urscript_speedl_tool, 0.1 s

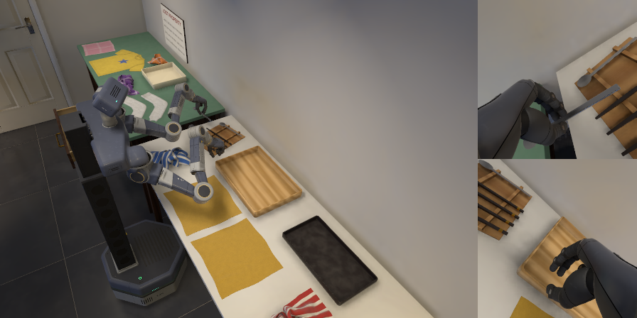R -122 1210 1413, 0 100 0, 80 0 60, 20, tips 15 29 124, 24 64 125, 6 64 125, -10 40 66, -22 39 60. L -237 1232 1855, 0 100 0, -78 0 -62, 5, tips 16 -35 124, 24 -55 125, 7 -56 125, -11 -43 56, -22 -42 51. Base. Camera 2159, 0 66 75, 100 0 0

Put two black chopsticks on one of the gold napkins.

speedl(in_tool([0.182, 0.079, 0.019, 0.00, 0.00, 0.00]), a=5) # right
rq_move(201) # right
set_thumb([0.000, 0.000, 0.000]) # right
set_index([0.000, 0.000, 0.000]) # right
set_middle([0.000, 0.000, 0.000]) # right
set_ring([0.000, 0.000, 0.000]) # right
set_little([0.000, 0.000, 0.000]) # right
speedl(in_tool([-0.072, 0.039, -0.012, 0.00, 0.00, 0.07]), a=5) # left
rq_move(255) # left
set_thumb([0.000, 0.000, 0.000]) # left
set_index([0.000, 0.000, 0.000]) # left
set_middle([0.000, 0.000, 0.000]) # left
set_ring([0.000, 0.000, 0.000]) # left
set_little([0.000, 0.000, 0.000]) # left
set_base([0.000, 0.000, 0.00])
